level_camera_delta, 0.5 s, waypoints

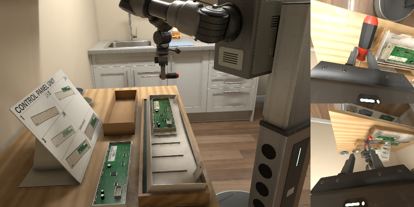R 247 205 1438, -61 71 -36, 51 0 -86, 46. L 31 376 1286, 0 100 0, 3 0 -100, 28. Base. Camera 516, -1 38 92, 100 3 0

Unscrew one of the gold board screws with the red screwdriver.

R501500500500500500499 L500500499500501500472 B500500519
